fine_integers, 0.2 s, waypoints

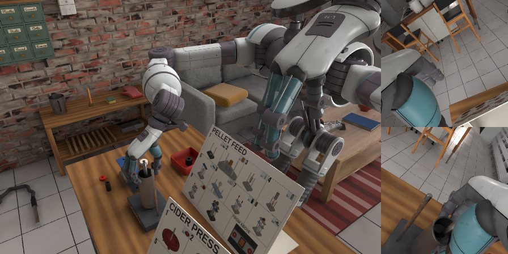R 780 44 177, 0 1 -100, 100 5 0, 49, tips 22 22 153, 34 91 155, 9 91 155. L 679 524 576, 0 0 -100, -98 -19 0, 119, tips 21 14 152, 30 -130 154, 6 -130 154. Base. Camera 989 773 793, -40 -76 -51, -87 48 -3
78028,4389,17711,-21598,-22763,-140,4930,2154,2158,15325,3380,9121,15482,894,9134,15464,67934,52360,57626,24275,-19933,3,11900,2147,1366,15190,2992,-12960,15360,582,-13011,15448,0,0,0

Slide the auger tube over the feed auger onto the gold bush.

77949,4314,17002,-21606,-22763,-153,3471,2249,3971,14995,3257,8182,15351,880,8276,15232,67868,52366,57638,24276,-19935,8,11900,2147,1366,15190,2992,-12960,15360,582,-13011,15448,-1,3,3
